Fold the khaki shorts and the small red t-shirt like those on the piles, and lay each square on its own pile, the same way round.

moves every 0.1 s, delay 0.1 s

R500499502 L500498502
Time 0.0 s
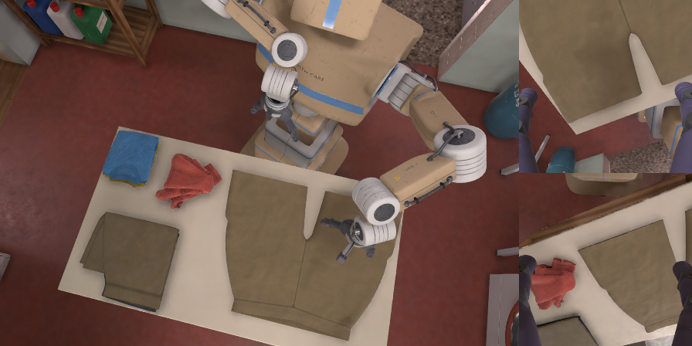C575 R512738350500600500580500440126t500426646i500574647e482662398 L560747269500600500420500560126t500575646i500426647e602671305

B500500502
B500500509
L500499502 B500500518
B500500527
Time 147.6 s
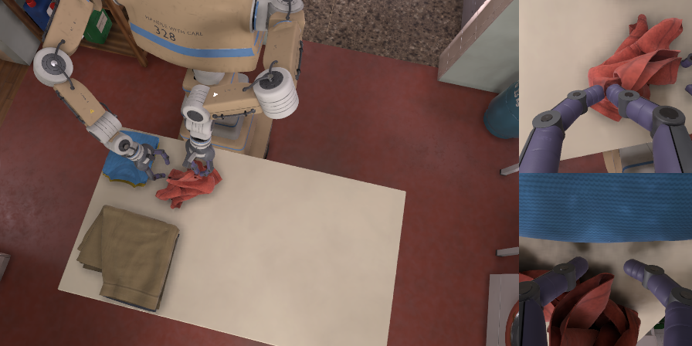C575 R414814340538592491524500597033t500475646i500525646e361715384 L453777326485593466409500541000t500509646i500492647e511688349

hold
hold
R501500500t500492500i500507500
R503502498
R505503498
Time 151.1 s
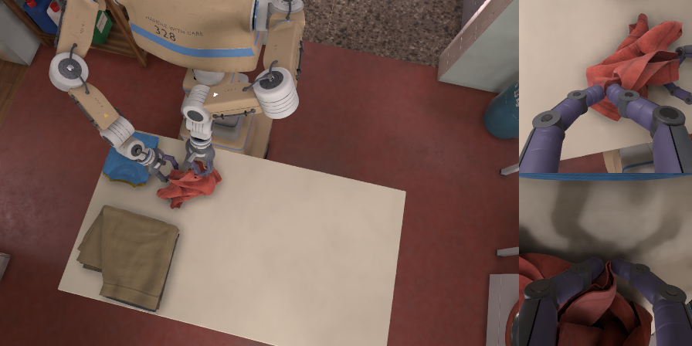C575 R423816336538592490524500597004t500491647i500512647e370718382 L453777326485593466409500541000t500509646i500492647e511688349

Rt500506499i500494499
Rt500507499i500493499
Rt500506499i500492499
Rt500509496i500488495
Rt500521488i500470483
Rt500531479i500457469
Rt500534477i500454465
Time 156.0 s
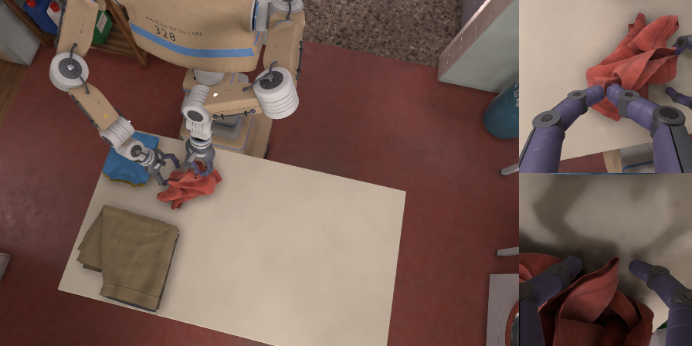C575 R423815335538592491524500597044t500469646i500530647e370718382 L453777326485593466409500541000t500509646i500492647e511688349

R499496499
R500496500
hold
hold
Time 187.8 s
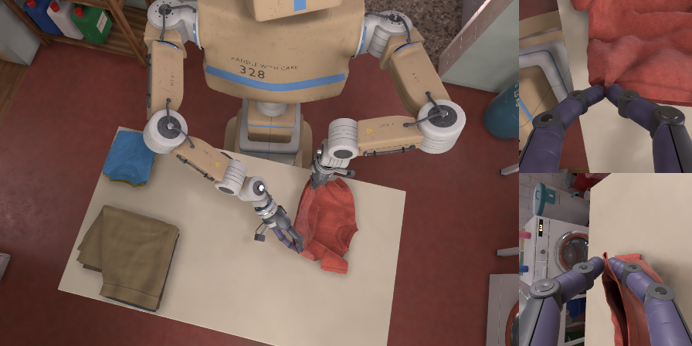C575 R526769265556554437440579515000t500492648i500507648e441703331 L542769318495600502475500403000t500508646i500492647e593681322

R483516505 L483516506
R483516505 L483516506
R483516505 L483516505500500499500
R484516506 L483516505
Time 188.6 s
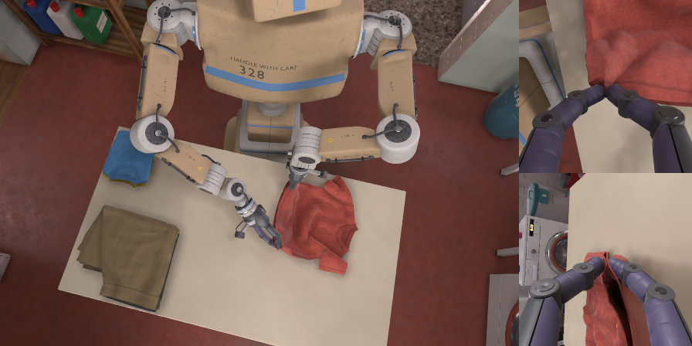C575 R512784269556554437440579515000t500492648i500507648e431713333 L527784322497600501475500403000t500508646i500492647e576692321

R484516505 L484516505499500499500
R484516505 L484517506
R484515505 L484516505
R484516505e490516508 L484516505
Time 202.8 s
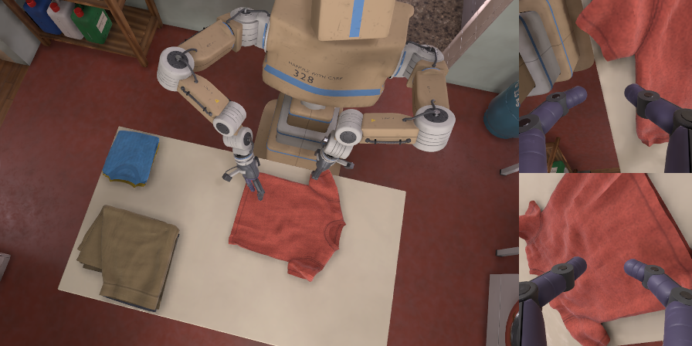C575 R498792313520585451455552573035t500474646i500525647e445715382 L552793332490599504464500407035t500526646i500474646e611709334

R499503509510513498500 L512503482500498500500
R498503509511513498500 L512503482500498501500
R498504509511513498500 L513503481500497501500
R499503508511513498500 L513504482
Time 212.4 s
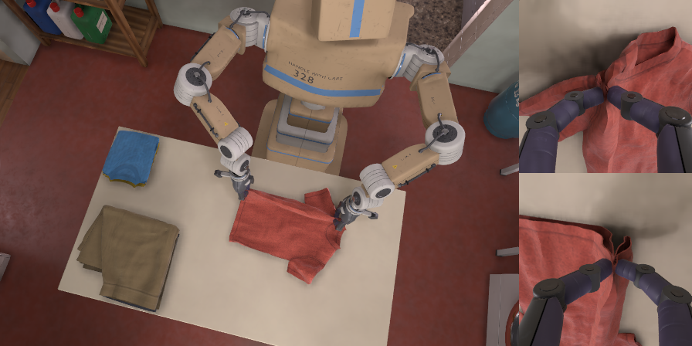C575 R489802314509597478524519595000t500499644i500516645e455719373 L567803290482597485476481405000t500509643i500493643e624719329

R499485493489500503500i500460475 L499485493489500503500
R498485493489500502500 L499485493489500503500
R498486493490499502500 L498487493490500502500
R498487493490499503500 L498487493490500502500
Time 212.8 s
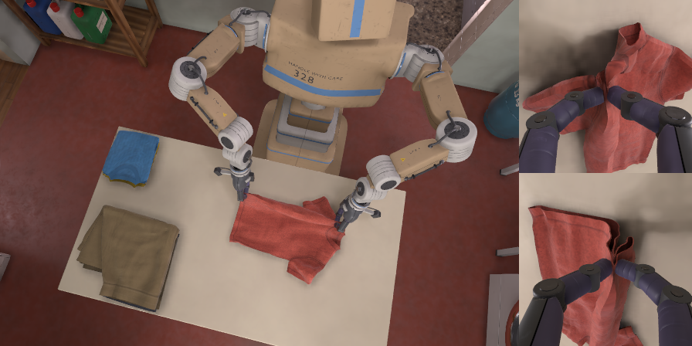C575 R488796310505593463523535591000t500499644i500516645e452716376 L566797286478593470477465409000t500509643i500493643e628716330

R498487493489500503500 L499487492489500503500
R498488493489500502500 L499488493489500503500
R498489492489500502500 L499489492489500503500
R498490492489500502500 L498490492490500502500
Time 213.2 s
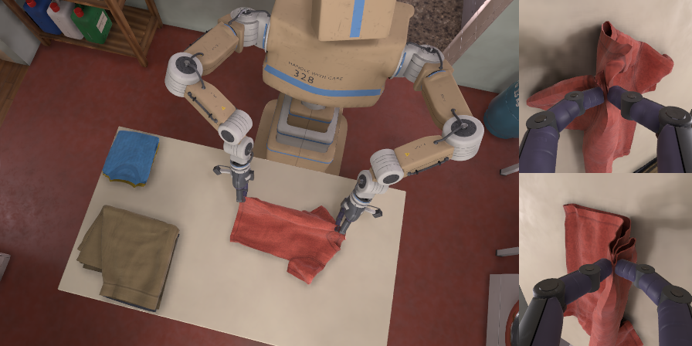C575 R487791306501586449521550584000t500499644i500516645e449715378 L565792282474586455479450416000t500509643i500493643e632715331

R498491492490500503500 L499491492490499502500
R497491492490500503500 L498491491489500503500t500476486
R498492491489500502500 L499492491489500503500
R498493491489500502500e499501500 L499493492489500502500
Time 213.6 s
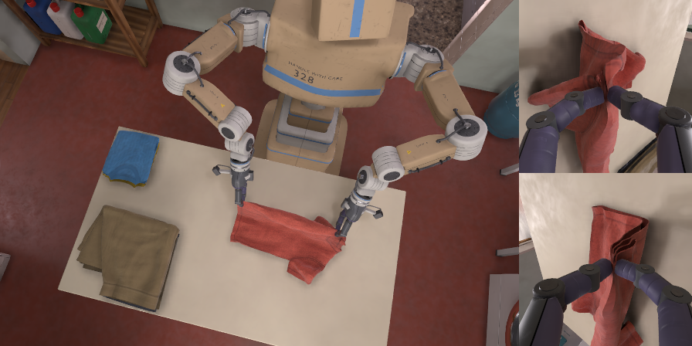C575 R486788301498577436519563575000t500499644i500516645e448716379 L564789277471577443481437425000t500509643i500493643e634715331

R498495493491500502500e500502499 L499495493491500502500
R499496496494500502500 L499497495494500502500
R499498498496500501500 L500498497
L500498500498500500500
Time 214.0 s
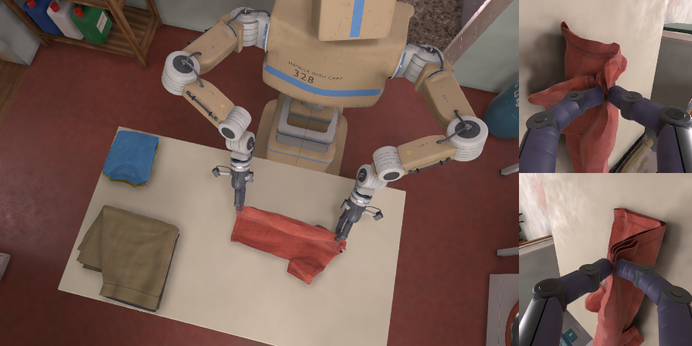C575 R485786298496570429517570569000t500499644i500515645e448716379 L563787274469570436483430431000t500509643i500493643e634716330

L500498501499500500500
hold
hold
hold
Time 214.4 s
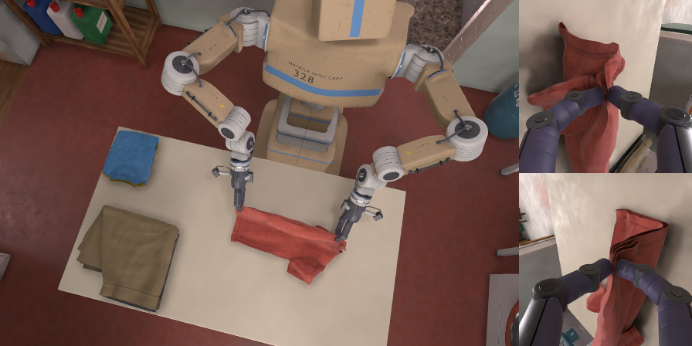C575 R485787298496570428517571568000t500499644i500515645e447716379 L563787274469570436483429431000t500509643i500493643e634716330

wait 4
R500495499499500500500 L500494499498500500500
R500491497497500501500 L499490497497500501500e498496501
R499489496495500501500 L499488496495500501500
R499489496494500501500 L500487496494500501500
R499491497494501501500 L499489498494500502500
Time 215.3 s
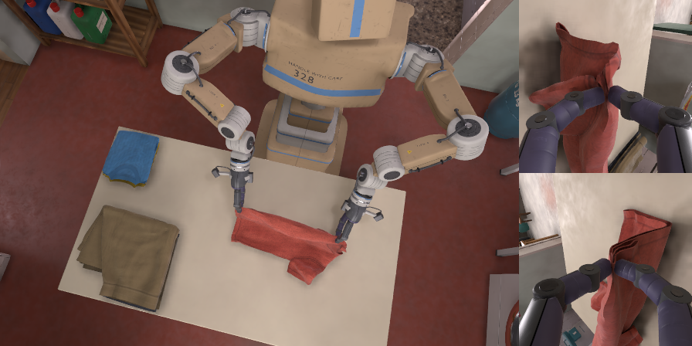C575 R484783296495566425516574565000t500499644i500515645e447716380 L563784272468566432484425435000t500509643i500493643e635714331

R500494500494500501500 L500494500494500502500
R502499503496500501500 L501499503496500501500
R502503506497500501500 L501502506497500500500
R502506509 L502505509
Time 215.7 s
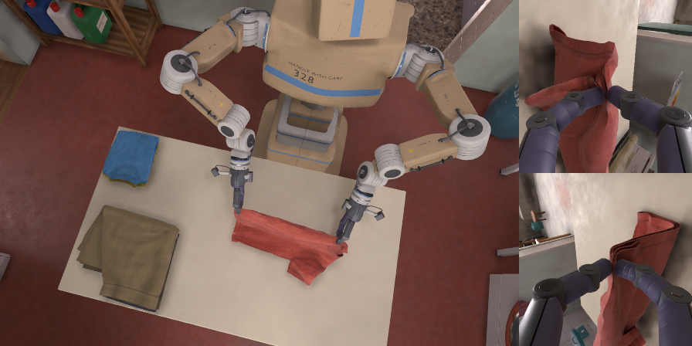C575 R484782296494561421515579559000t500499644i500515645e446717380 L562782272467560427485421441000t500509643i500493643e636715331

R502508511498500500500 L503508512498500501500
R503509512 L504509513
R503509512498500501500 L504510514499500500500
R503509512 L503510513498500500500
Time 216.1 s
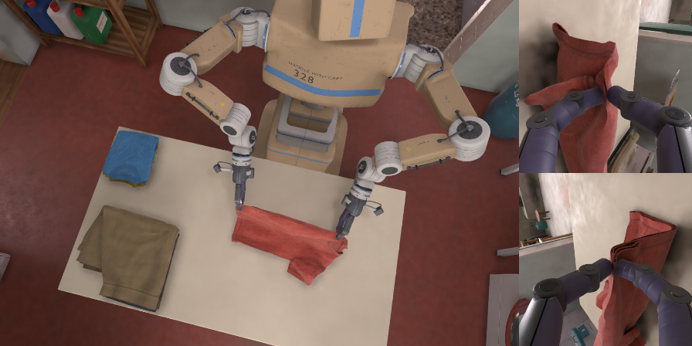C575 R485786299494559419515580558000t500499644i500515645e445718380 L564785276466558426486419443000t500509643i500493643e637717330

R503509512499500500500 L502509512
R503509511499500500500 L502508512
R502508510 L503508511
R503508510 L503508511
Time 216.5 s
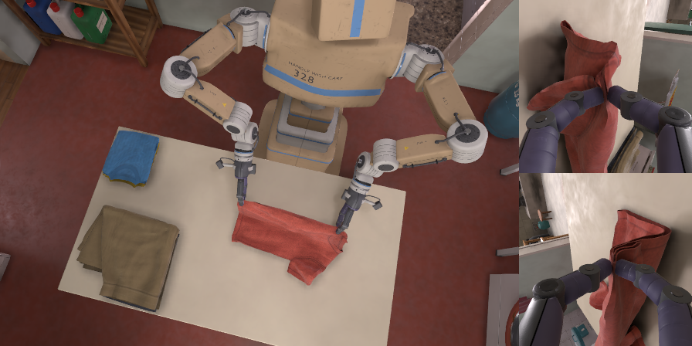C575 R486790304494557418514582556000t500499644i500515645e445721379 L565790281466557425486418444000t500509643i500493643e636719330

R503507509 L502507510
R503507510 L502508511
R502507510e502503497 L502508510e497504499
R502508510e503503497 L502508510e497503499
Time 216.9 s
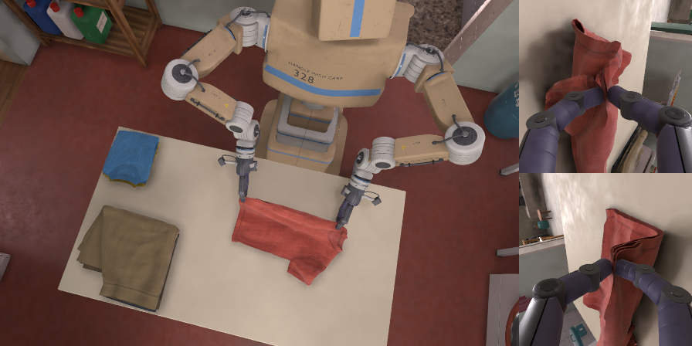C575 R487794308494557418514582556000t500499644i500515645e445724378 L566794285466557425486418444000t500509643i500493643e636722329

R503507509 L502507510
R502506508 L502506509
R502504506 L501505507
R501502504 L501502504
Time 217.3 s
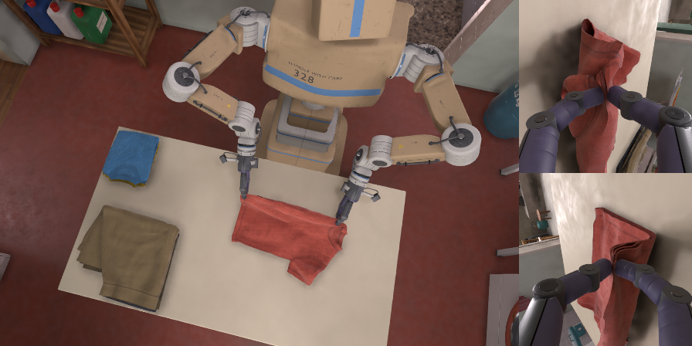C575 R488798311494557418514582556000t500499644i500515645e446725377 L567798288466557425486418444000t500509643i500493643e635723328

hold
hold
hold
hold
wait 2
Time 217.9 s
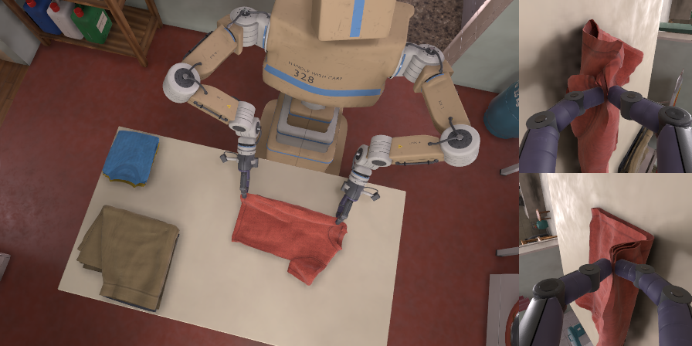C575 R488799312494557418514582556000t500499644i500515645e446725377 L567798289466557425486418444000t500509643i500493643e635724328

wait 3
R501501503 L500502504
R502504505 L501505506
R503506508 L502508508
R503507509 L502510510
R503508510 L502511511499500500500
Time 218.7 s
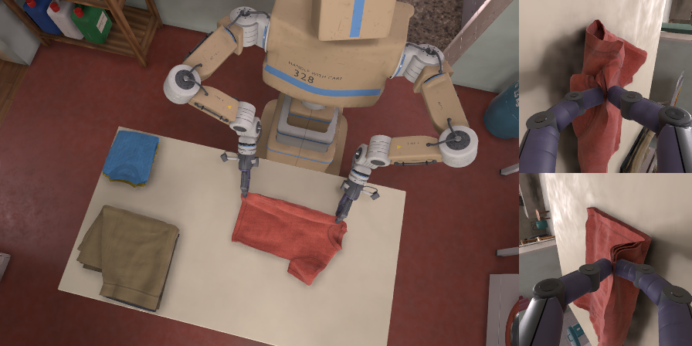C575 R489801314494557418514582556000t500499644i500515645e447728376 L568802291466557425486418444000t500509643i500493643e634727328

R503508510 L502510512
R503507511 L503509512
R503506511 L503507512
R503505511 L503506513
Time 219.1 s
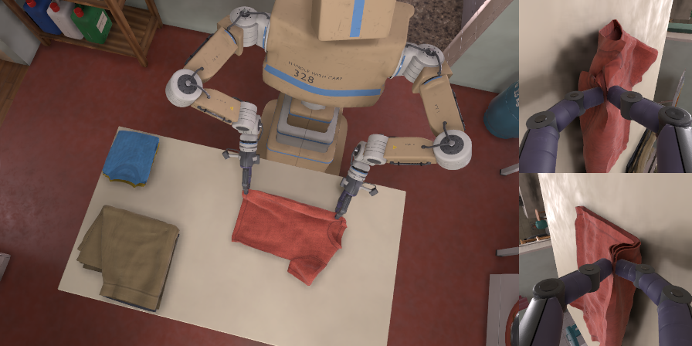C575 R490805317494557418514582556000t500499644i500515645e447730376 L568806295466557425486418444000t500509643i500493643e633730327

R503504512500501500500 L502504514501500500500
R504503512502501499500 L502503514503500499500
R504502512504500499500 L503502514504499499500
R504501513505500499500 L503502515505499499500
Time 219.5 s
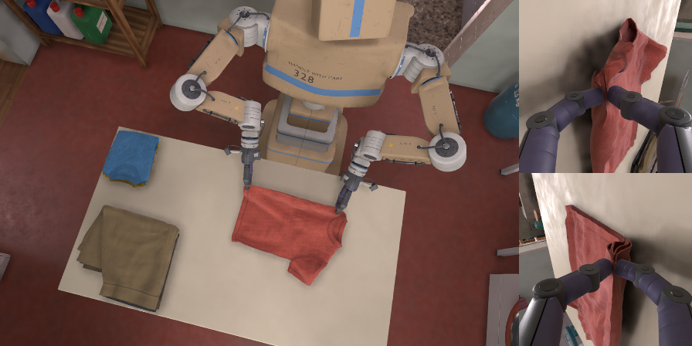C575 R491807321494558419515581557000t500499644i500515645e450733373 L570809300466558426485419443000t500509643i500493643e631733327

R504501514506500499500 L503501516505500498500
R504501514506500499500 L503501515505500498500i500533479
R503501514505501499500 L503501515505500499500
R503501513506501499500 L503501516506499499500
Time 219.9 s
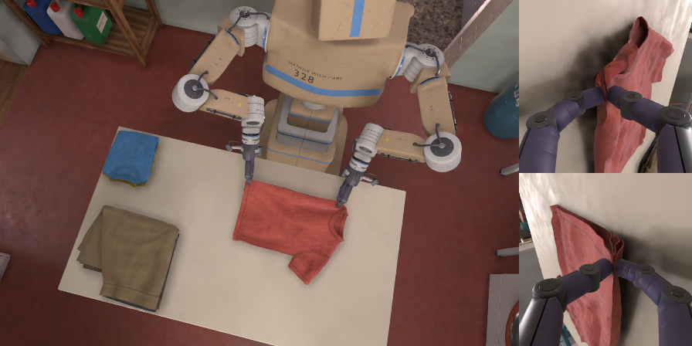C575 R492809327495565424517575564000t500499644i500515645e453731372 L571810307468565431484425436000t500509643i500493643e627732327

R504501513508500499500 L504501516508500498500i500533478
R504501513509500498500 L503500514509500497500
R504501513509500498500 L503500514509500497500e506491502
R503501512509500498500 L503501514509500498500e506493500
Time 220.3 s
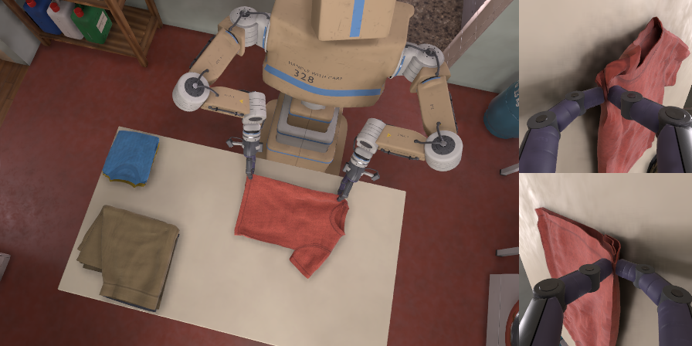C575 R493810332497573431518568571000t500499644i500515645e452729372 L573811312470573438482432429000t500509644i500493643e627730327

R503501512509500498500 L503501515509500498500
R503501512509500498500 L503501515509500498500
R503501511508500498500 L503500514509500498500
R503501509507500498500 L502500511507500498500
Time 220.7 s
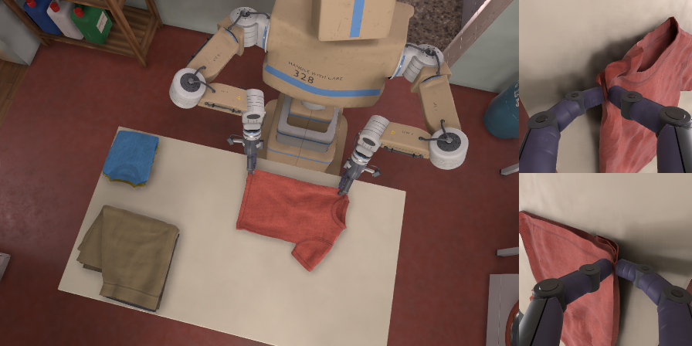C575 R495812338499582443521556580000t500499644i500515645e450727375 L574813319473582450480444420000t500509644i500493643e630727327

R502500507506500498500 L501500509505500499500
R501499505
L501499502501500500500
hold
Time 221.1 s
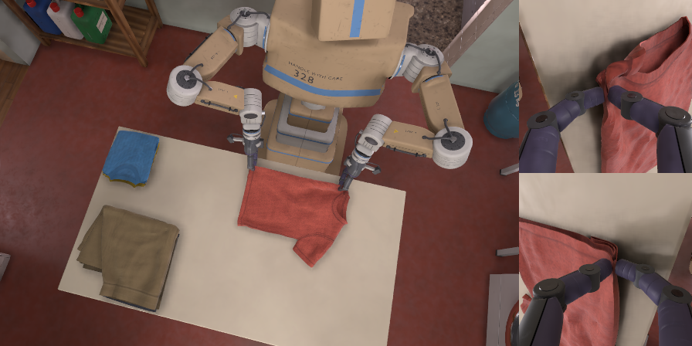C575 R495812340501586448522550584000t500499644i500516645e448726376 L575813322474585455479449416000t500509644i500493643e630726328

hold
R501499501
Rt500525483i500461476 Lt500476486i500532478
Rt500514490i500470485 Lt500484492i500522487
Rt500493499i500492497 Lt500502499i500500499
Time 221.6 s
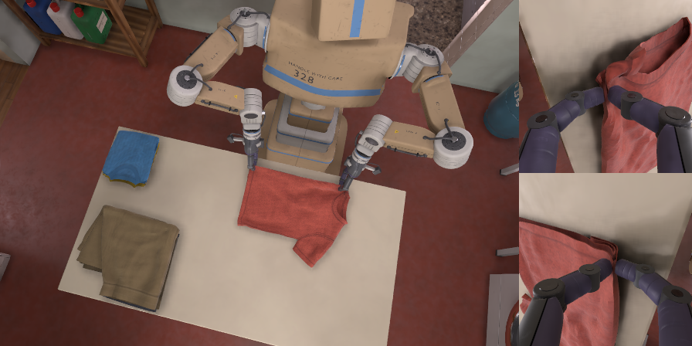C575 R496812340501586448522550584000t500499644i500515645e448727375 L575813322474585455479450416000t500510644i500493643e631726328

Rt500477501i500508501 Lt500515502i500483503
Rt500476502i500513502 Lt500517502i500480503
Rt500481502i500515503 Lt500514502i500481503
Rt500493500i500507501 Lt500505501i500492502
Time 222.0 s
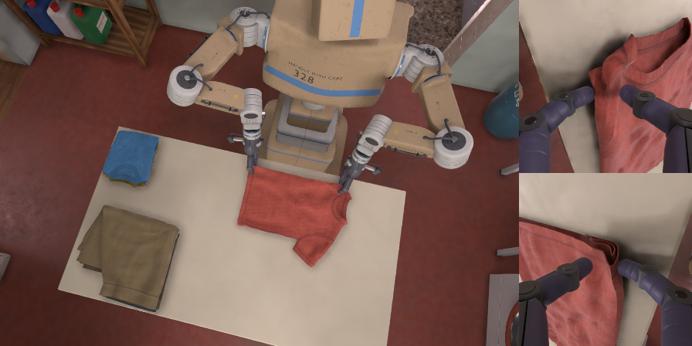C575 R496812340501586448522550584033t500474646i500524646e448727375 L575813322474585455479450416033t500526646i500476646e631726328

Rt500499500 Li500498501
Rt500501500 L500498502
R501498504t500501500 L501498505
R502498508 L502498508
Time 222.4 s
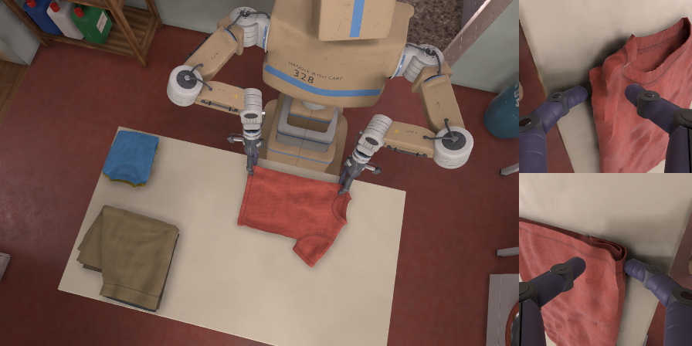C575 R496812340501586448522550584036t500473646i500526646e448727375 L575813322474585455479450416035t500527646i500475647e631726328

R503497512 L502496512e491491501
R503495514 L503493514e486482503
R503491512e508486498 L503491512e489480504
R503490509502500500500e506481501 L502490509502500499500e499486503
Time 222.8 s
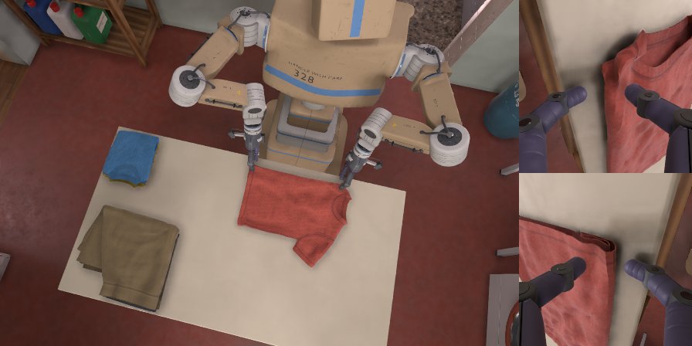C575 R497810345501586448522550584036t500473646i500526646e452723374 L577811327474585455479449416036t500526646i500474647e625720329

R502490505506500499500e496481508 L501489505506500498500
R501490501510500498500e487486513 L500489501510500497500
R500489499512500498500 L499489498512500497500
R500489498513500497500 L499488497513500497500
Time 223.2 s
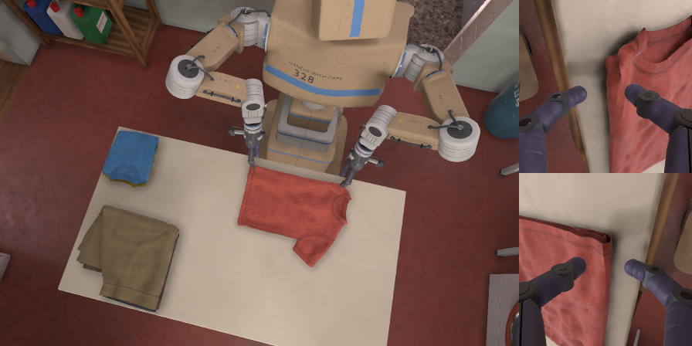C575 R497807346503591459523539589036t500474646i500526646e449716378 L577807327478591466477461411036t500526646i500474647e632716330

R500490497513500497500 L499489496513500497500
R499489495512499497500 L499489494512500498500
R499489493512500497500 L498489491512500498500
R499490491512500497500 L498489489512500497500
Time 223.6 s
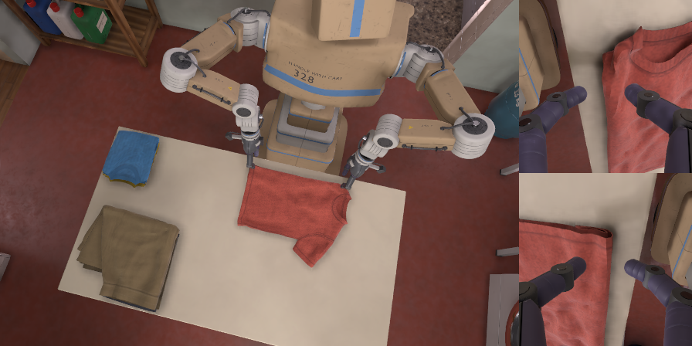C575 R497803344508597475524523594036t500474646i500526646e446715381 L576803325481596481476477406036t500526646i500474647e637714331

R498490488512500497500 L497489486512500497500
R497490487511500497500 L497490485511500497500
R497491488509500498500 L497492486509500498500
R497493490507500499500 L498493488507500498500
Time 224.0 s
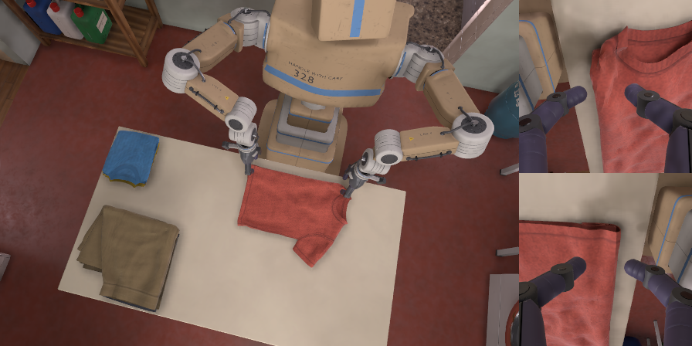C575 R496799339513599493525503597036t500474646i500526646e449713379 L575799319486599500476497403036t500526646i500474647e635713331

R499496495 L499495494504500499500
R500498499501500500500
hold
hold
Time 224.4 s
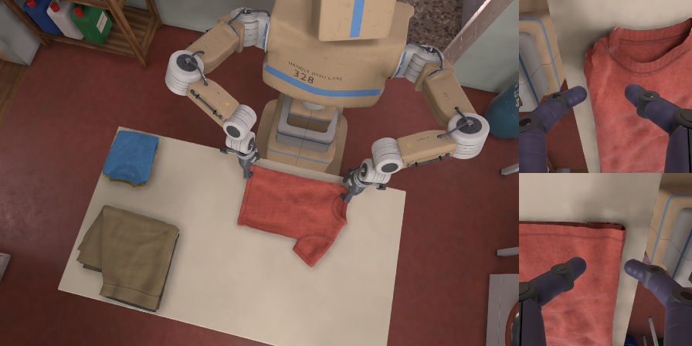C575 R495798337513599497525500597036t500474646i500526646e451713378 L574798317487599504475501403036t500526646i500474647e633713331

hold
B504500500
B510500500
B512500500
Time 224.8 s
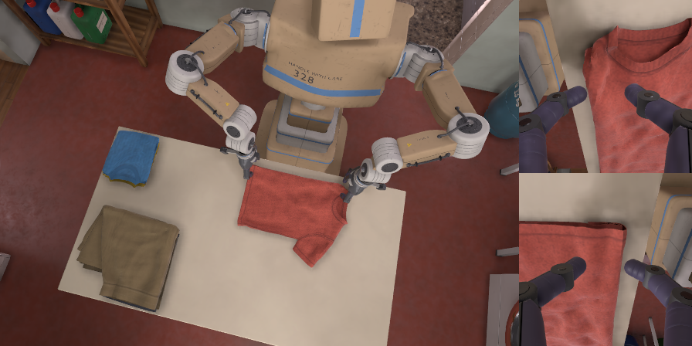C575 R495798335513599497525500597036t500474646i500526646e450713376 L574798315487599503476500403036t500526646i500474647e633713329

hold
B502500500
B501500500
B502500500
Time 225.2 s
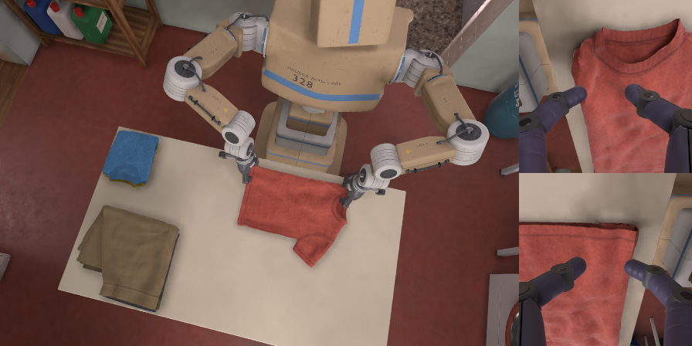C575 R494798334513599497525500597036t500474646i500526646e450713374 L573798314487599503475500403036t500526646i500474647e632713327

B503500501
B504500501
B505500500
B506499500
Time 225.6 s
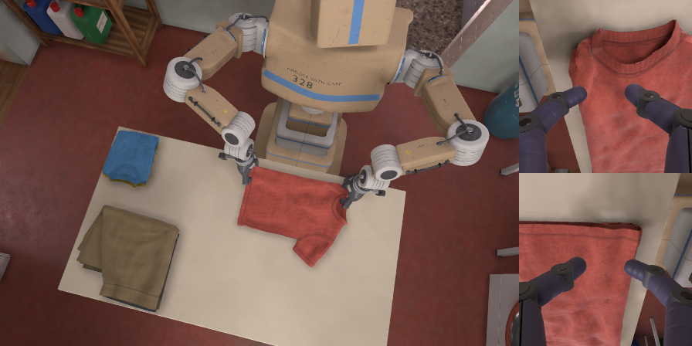C575 R494798331513599497524500597036t500474646i500526646e450713372 L573798312487599504476500403036t500526646i500474647e632713326

B507499500
B507500500
B508500500
B509500500
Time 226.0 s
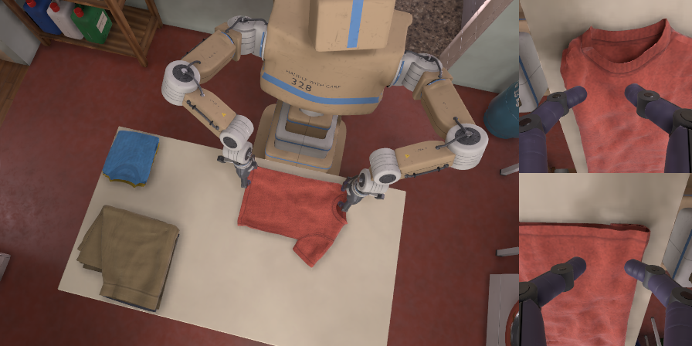C575 R493798329513599497524500597036t500474646i500526646e449713370 L572798309487599504476500403036t500526646i500474647e631713324

B509500500
B509500500
B510500500
B510499501
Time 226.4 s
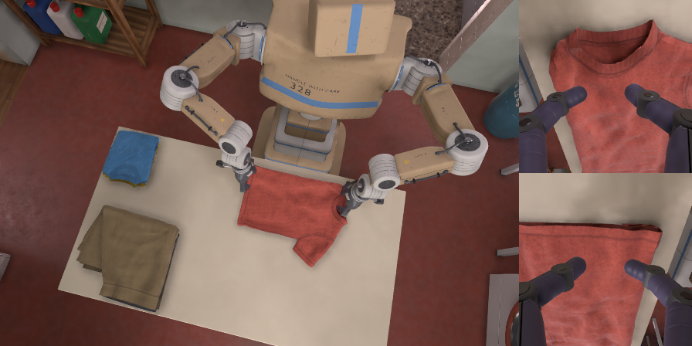C575 R492798325513599497524500597036t500474646i500526646e448713365 L571798305487599504476500403036t500526646i500474647e630713319

B511499501
B511500500
B511500500
B510500500
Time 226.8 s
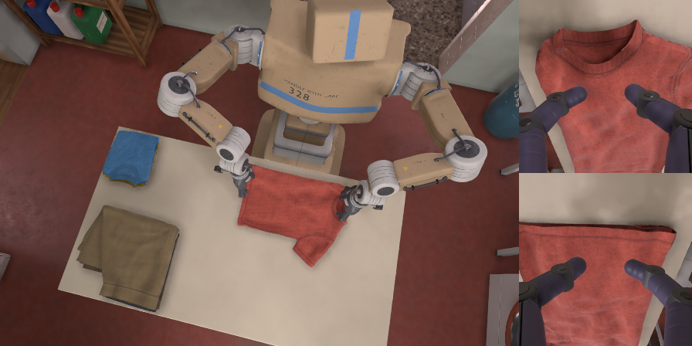C575 R491798320513599497524500597036t500474646i500526646e446713361 L570798300487599504476500403036t500526646i500474647e629713315

B511500500
B511500500
B510499501
B510499501
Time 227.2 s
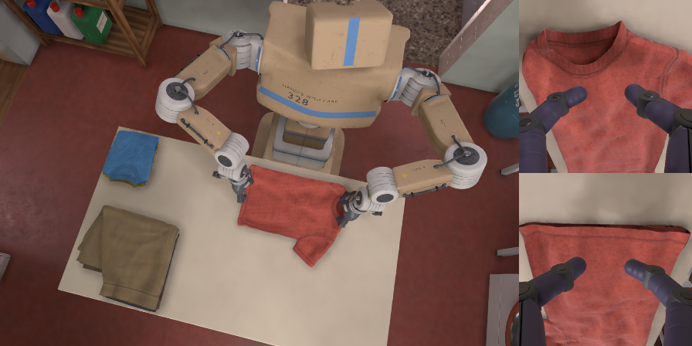C575 R490798315513599497524500597036t500474646i500526646e445713356 L569798296487599504476500403036t500526646i500474647e628713310

B510500500
B509500500
B508500500
B508500500
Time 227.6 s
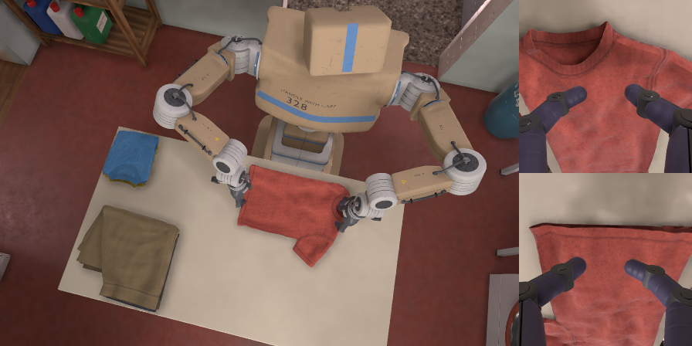C575 R489798312513599497524500597036t500474646i500526646e444713352 L568798292487599504476500403036t500526646i500474647e627713306

B507500500
B507500500
B506500500
B505500500
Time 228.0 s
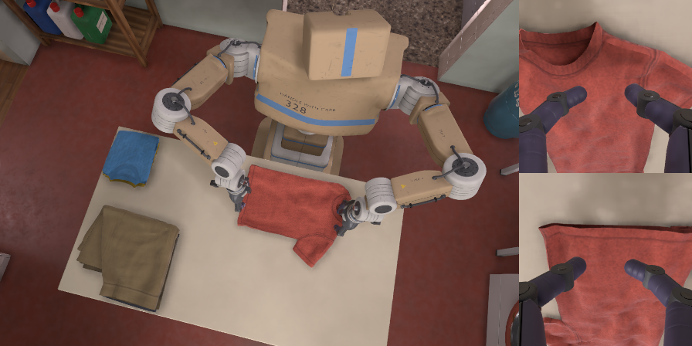C575 R488798309513599497524500597036t500474646i500526646e443713349 L567798289487599504476500403036t500526646i500474647e626713304

B504499500
B503499500
B502500500
hold
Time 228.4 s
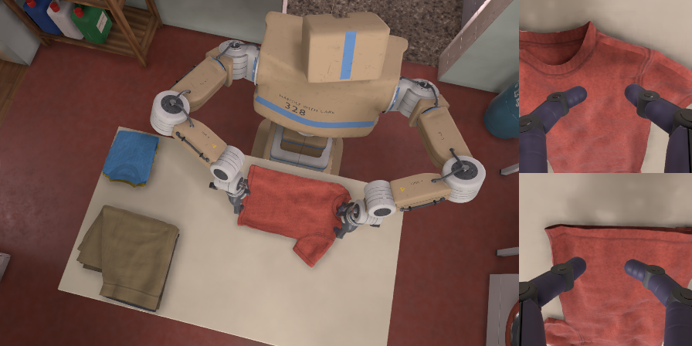C575 R487798307513599497524500597036t500474646i500526646e443713348 L566798288487599504476500403036t500526646i500474647e625713302

hold
hold
hold
hold
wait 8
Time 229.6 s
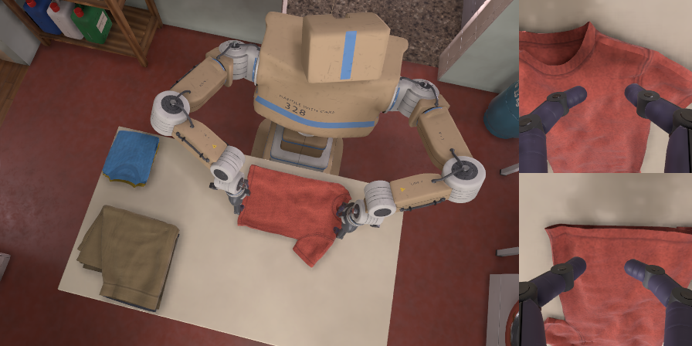C575 R487798307513599497524500597036t500474646i500526646e443713348 L566798288487599504476500403036t500526646i500474647e625713302

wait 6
R498501499499500498500 L502501498500500503500
R497503497499500495500 L504504495501500505500
R496507496498500492500 L505507492502500508500
R495509495497500490500 L505509490502500510500
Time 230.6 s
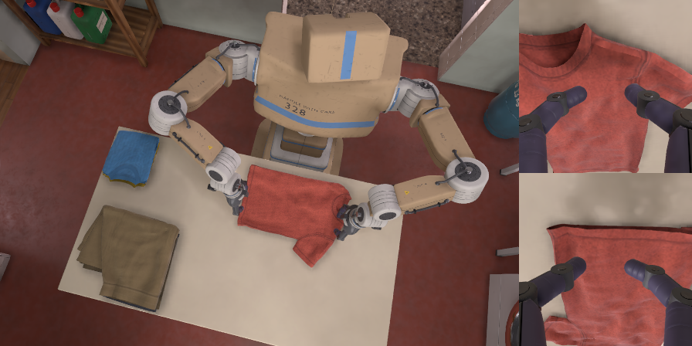C575 R486800306520598495524500597036t500474646i500526646e439716350 L568800285480598505476500403036t500526646i500474647e630716302

R495511495497500489500 L504511492502500511500
R496512495497501489500 L503512493502500511500
R497514497497501489500 L502513494502500511500
R498514498497500489500 L502514497502500511500
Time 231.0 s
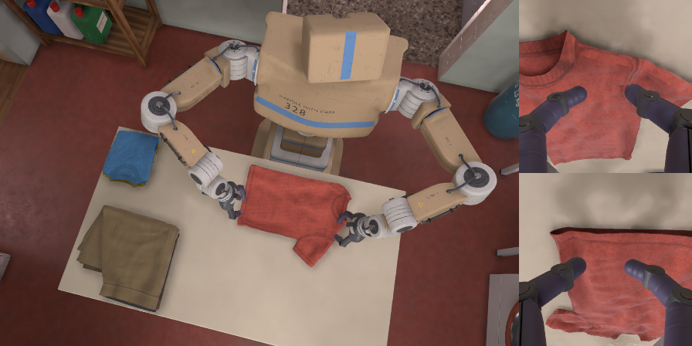C575 R485806303535593491525500597036t500474646i500526646e431724354 L568806282464593509476500403036t500526646i500474647e639724302

R499515499498500491500 L501515499502500509500
R500515500498500493500 L500516500501500507500
R501514501 L499514501501500504500
R503511501499500498500 L498510502500500502500
